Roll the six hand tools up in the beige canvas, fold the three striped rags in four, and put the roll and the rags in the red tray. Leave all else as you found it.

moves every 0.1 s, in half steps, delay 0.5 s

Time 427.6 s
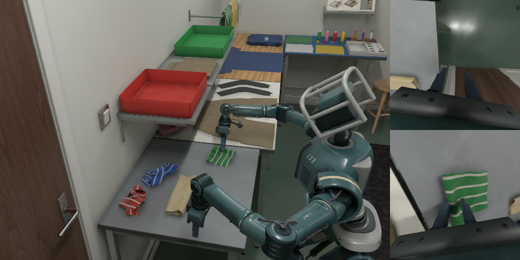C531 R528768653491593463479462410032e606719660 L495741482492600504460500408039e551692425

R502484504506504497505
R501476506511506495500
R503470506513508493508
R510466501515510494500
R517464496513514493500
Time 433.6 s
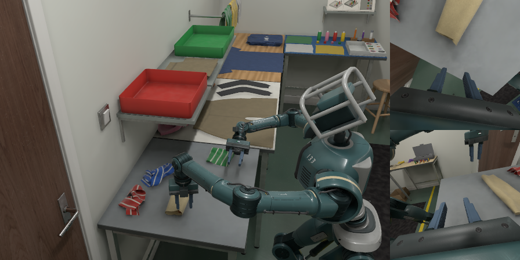C531 R536747589475531408403495525040e621727662 L481747520500600499599500511039e532691464

hold
R500500500500500500500
B501499500
B508495500
R500500502 B521488500
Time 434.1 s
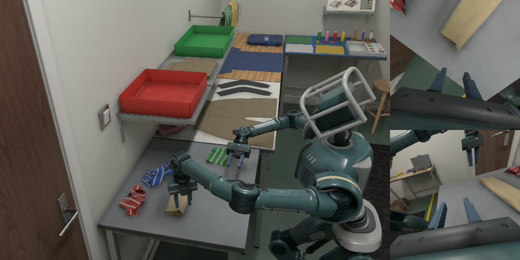C531 R535747585470524408405500531040e622730661 L480747522500600500597500526039e532691468

B534480501
B541475501
B540476501
B534480500
B520488500
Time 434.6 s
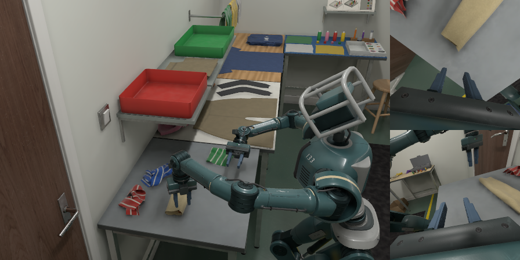C531 R533747587469524408405500532040e621730662 L479747524500600500597500525039e531691469

B509496500
B513499500
B527498500
B541496500
B547495500
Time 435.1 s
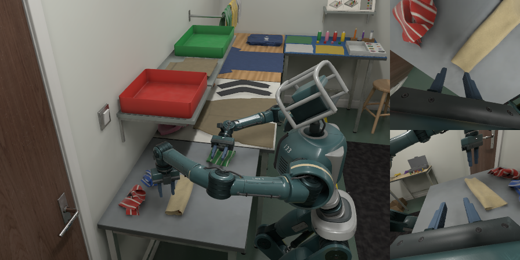C531 R516747603470524408405500531040e604730678 L461747540500600500597500525039e514690484

B542495500
B530497500
L502498500
hold
hold
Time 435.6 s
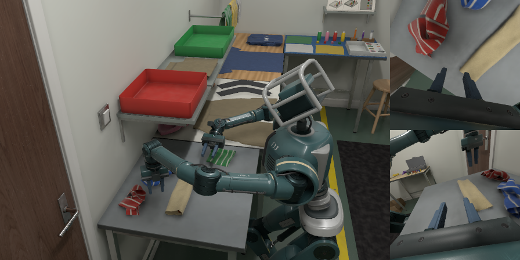C531 R503747608469524408405500531040e592730683 L448747545500600500597500525039e503690489

hold
hold
hold
hold
L498500500500506500500
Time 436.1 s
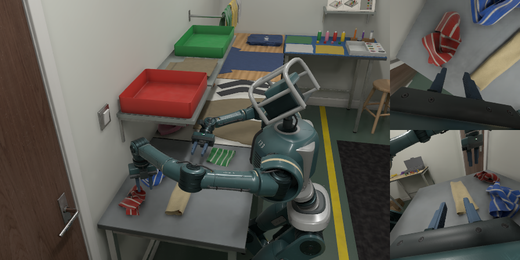C531 R493747611470524408405500531040e580730688 L439747548500600500597500525039e490691494

L496502502498512500500
L496502502498518500500
L496502502498524502500
L492502501498528502500
L492502503498530500500
L492502503498532500500
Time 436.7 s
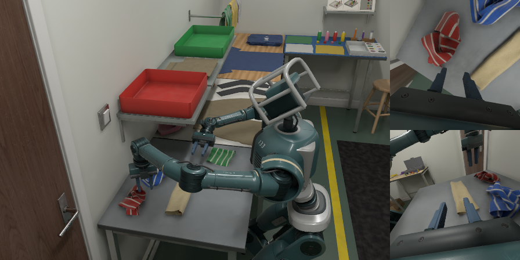C531 R493747611470524408405500531040e580730687 L439747548500600500597500524039e490691494

L492502503498534502500
L492502503498532502500
L492502501498530502500
L492502501498532502500
L492502503498532502500
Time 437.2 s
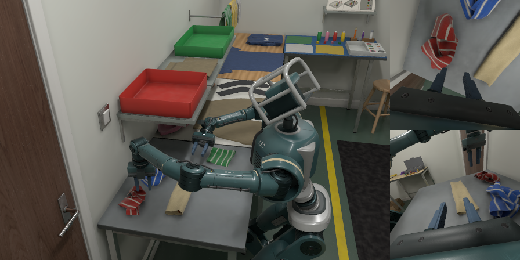C531 R493747611470524408405500531040e580730687 L437747549499600498600501501039e490691496

L492502503496532502500
L492502503496532502500
L492502501498532500500
L490502503498532500500
L490502503498532502500
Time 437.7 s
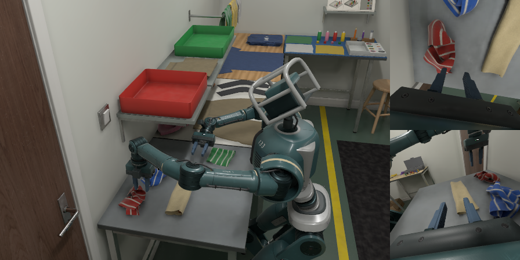C531 R493747611470524408405500531040e580730687 L434748549497600496595502470039e490692498

L492502503498532502503
L492504501498532502500
L492504503498530502500
L492502503496532502500
L492502503496532502500
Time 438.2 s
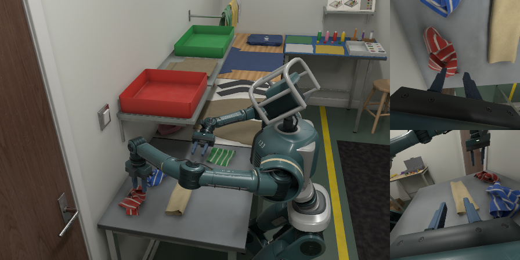C531 R493747611470524408405500531040e580730687 L432749550495600495581501442039e489693501

L488506503498532504500
L486508502499532506500
L486508502501530506500
L486508502501530506500
L484508502499532508500
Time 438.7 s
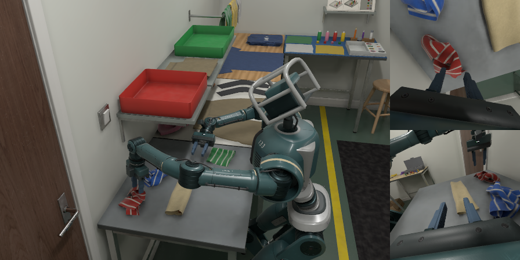C531 R493747611470524408405500531040e580730687 L430749551492599494560501420042e489694503

L483508504499532508500
L485510504499530506500
L486510502501530506500
L484510502501530508500
L484508502499532508500
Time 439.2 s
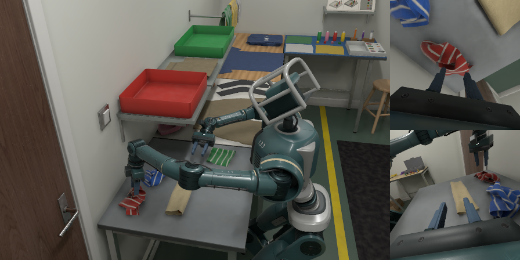C531 R493747611470524408405500531040e580730687 L426751552485599497534502406042e489695502

L485508504499532508500
L485510504501530508500
L485510504501530506500
L485510504499532506500
L485508504499532508500
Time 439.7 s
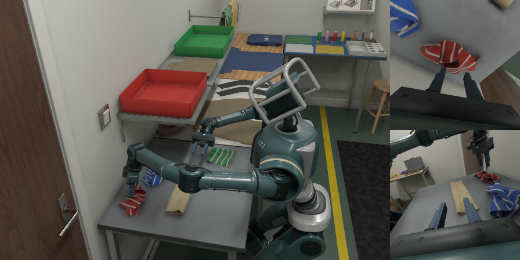C531 R493747611470524408405500531040e580730687 L422754552478598503504504400042e489697500

L486508502499530508500
L488508503501528506500
L488508503501524506500
L490506503499520506500
L494504501500514504500
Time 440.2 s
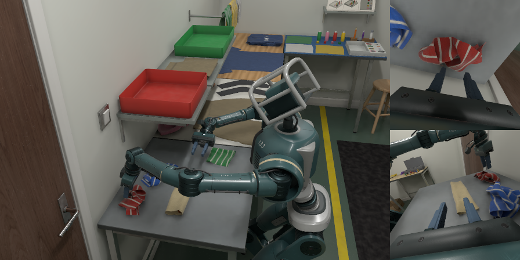C531 R493747611470524408405500531040e580730687 L417756554473596510473503404042e489700499

hold
L500502500500502500500
hold
L500500500
hold
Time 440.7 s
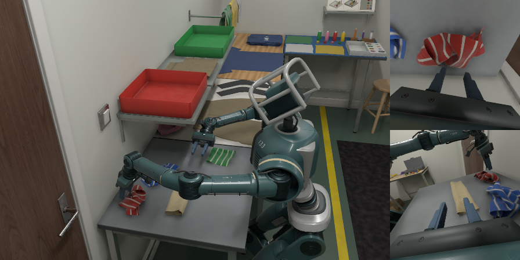C531 R493747611470524408405500531040e580730687 L414758554471594517451500413042e489702498

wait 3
L502498498
hold
L500500500
hold
L502500500502498500500
L504498498506492499500
